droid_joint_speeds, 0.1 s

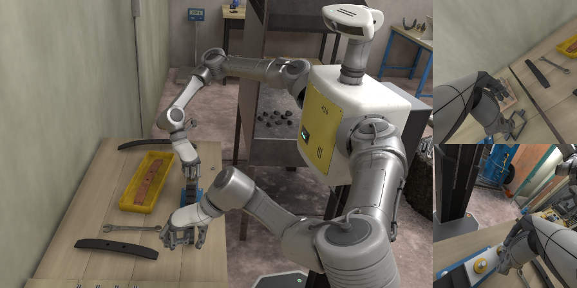R joints 60 67 -84 100 -58 54 92, 473 -202 148, 0 0 -100, -37 93 0, 6, tips 17 35 123, 19 67 123, 7 47 76, -11 44 68. L joints 73 72 -95 139 30 -63 92, 542 195 233, 0 0 -100, -98 18 0, 50, tips 13 -17 134, 26 -84 135, 7 -84 135, -11 -44 72. Torso joints 815. Base. Camera 623 850 939, -19 -83 -52, -98 19 5

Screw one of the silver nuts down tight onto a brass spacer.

[0.00, 0.00, 0.00, 0.00, 0.00, 0.00, 0.00, 0.88, 0.000, 0.000, 0.000, 0.000, 0.000, 0.000, 0.000, 0.000, 0.000, 0.000, 0.000, 0.000, 0.00, 0.00, 0.00, 0.00, 0.00, 0.00, 0.00, 0.51, 0.000, 0.000, 0.000, 0.000, 0.000, 0.000, 0.000, 0.000, 0.000, 0.000, 0.000, 0.000, 0.000, 0.000, 0.000, 0.00]
